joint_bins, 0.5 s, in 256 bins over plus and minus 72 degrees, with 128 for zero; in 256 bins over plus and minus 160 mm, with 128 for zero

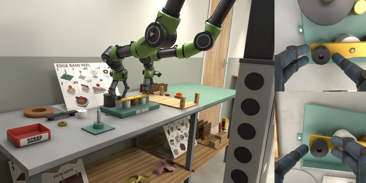R joints -18 17 63 -40 -84 -81, 554 -141 109, 0 1 -100, -25 97 1, 38, tips 0 -29 145, 12 26 146, -12 26 146. L joints -4 18 62 39 -84 80, 554 120 110, 1 1 -100, -13 -99 -1, 39, tips 0 29 145, 12 -27 147, -12 -27 147. Torso joints 837. Base. Camera -314 972 380, 64 -74 -19, -75 -66 5

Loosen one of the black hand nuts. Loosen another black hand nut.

139 150 93 178 97 224 78 128 129 127 128 128 128 128 128 128 117 150 91 78 99 32 78 128 128 128 128 128 128 128 128 128 128 128 128 128
